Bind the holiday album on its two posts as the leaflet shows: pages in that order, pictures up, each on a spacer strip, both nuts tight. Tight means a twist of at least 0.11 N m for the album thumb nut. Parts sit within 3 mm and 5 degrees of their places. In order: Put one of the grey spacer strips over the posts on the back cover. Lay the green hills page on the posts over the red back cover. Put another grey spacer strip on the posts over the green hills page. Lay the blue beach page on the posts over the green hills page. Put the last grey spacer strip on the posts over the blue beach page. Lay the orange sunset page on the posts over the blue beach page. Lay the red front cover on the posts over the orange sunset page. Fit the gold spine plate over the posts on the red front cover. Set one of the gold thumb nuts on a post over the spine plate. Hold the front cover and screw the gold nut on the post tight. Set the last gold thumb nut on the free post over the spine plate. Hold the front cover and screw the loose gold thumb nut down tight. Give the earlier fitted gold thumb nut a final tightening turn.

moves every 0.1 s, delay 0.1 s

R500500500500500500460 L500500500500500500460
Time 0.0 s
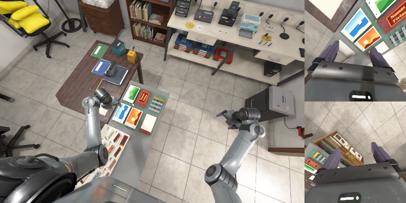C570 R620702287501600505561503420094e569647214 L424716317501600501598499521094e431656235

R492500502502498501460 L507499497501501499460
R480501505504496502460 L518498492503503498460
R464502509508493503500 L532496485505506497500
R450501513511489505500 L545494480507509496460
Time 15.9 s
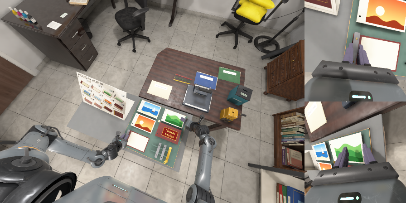C568 R566729301475583549584544468044e554650198 L452734269519584551594500465017e384627257

hold
L500501500
hold
L500501500
L500501500
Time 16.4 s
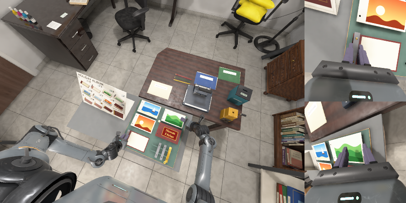C568 R566729301475583549584544468044e554650198 L452734269519584551593500465017e384627257

L500501500
hold
hold
L500502500
L500505500
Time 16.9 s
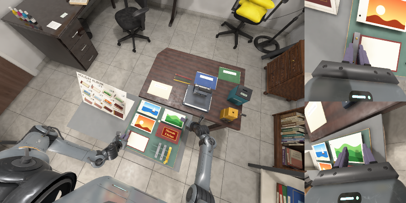C568 R566729301475583549584544468044e554650198 L452735269519584551593500465017e384628257

L500507500
L500508500
L500506500
L500504500500500500513
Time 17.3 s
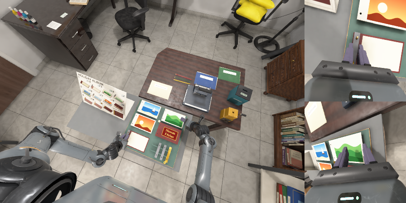C568 R566729301475583549584544468044e554650198 L452738269519584551593500465017e385629256

hold
hold
hold
hold
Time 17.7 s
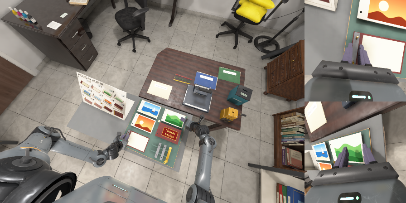C568 R566729301475583549584544468044e554650198 L452739269519584551593500465028e386629256

hold
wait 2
L500493500
L501485501500500500514
R500499501499501499500 L507479504499500499500
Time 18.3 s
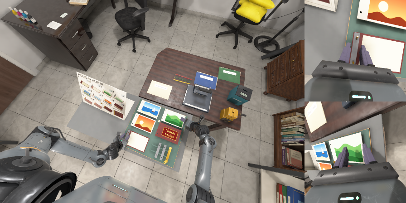C568 R566729301475583549584544468044e554650198 L452737269519584551594500465030e385629256

L515478508498500498500
R500499500500500500500 L528484517497501496500
L539490522495501495500e508497518
R501500500 L544493525494501494500
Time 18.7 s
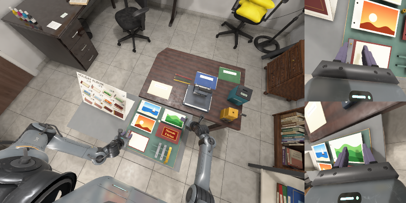C568 R566729301476584549584543467044e554650198 L459729273522585548593496464044e383625260

L545494526494501494500
L545494526494501494500
L545494526494501494500
L545496526494501494500
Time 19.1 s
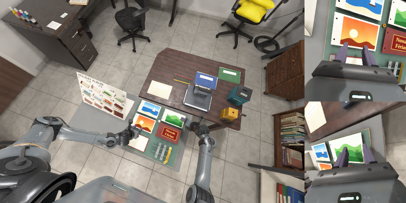C568 R566729301475584549584544467044e554650198 L479726285531586541592485464044e390626267

L544499525494501495500
L544501525494501495500
L545504525494501494500
L545505525494501494500
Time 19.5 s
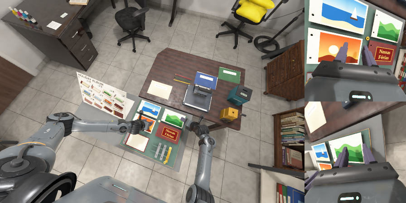C568 R567729301476584549584544467044e554650198 L499725297538586533590474465044e401630273

L545505525494501494500
L544505526494501494500
L542504524494501495500
L534503519495501496500
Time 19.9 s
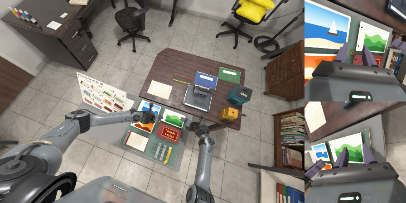C568 R567729301476584549584544467044e554650198 L519728309547585524586462466044e419634277

L524502513497501497500
L511501507
hold
hold
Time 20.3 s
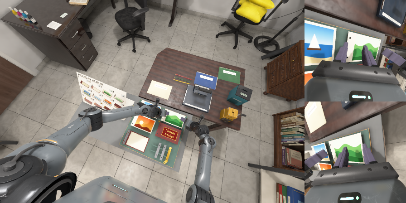C568 R567729301476584549584543467044e554650198 L530729315551584519584456467044e431634279

hold
R500503501 L500504500
R499507502 L500509500
R499511502 L500512499
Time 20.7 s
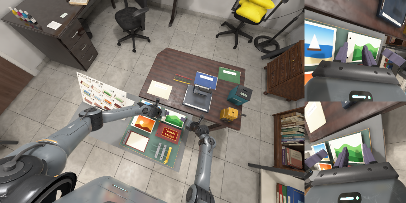C568 R566730301475584549584544467044e554650198 L530730315551584520584457467044e431634279

R499513501e512499503 L500513500500499500500
R499510501 L501510499
R499507501 L502507499
R497504501 L502504499
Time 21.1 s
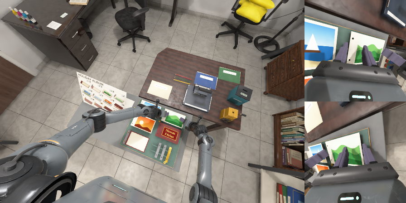C568 R566734302475584549584543467044e557649200 L530735315551584520584456468044e435635278

R496501501 L503501499
L504500499
R498500501
R498500501500499500500 L502500499
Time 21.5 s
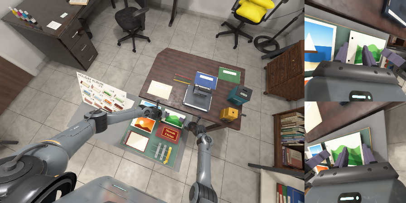C568 R565735302476584549584543467044e557649200 L531736315551584520584457468044e437636277

hold
L502499499
hold
R498499501
R498496500 L501495499
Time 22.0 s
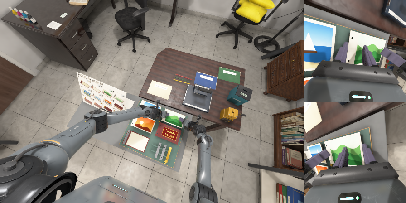C568 R565736302476584548584543467044e557649200 L531736315550584520584457468044e437636277

R496492499 L499491498
R489488493 L492488493
R480486487 L484486486
R471487480 L475486478
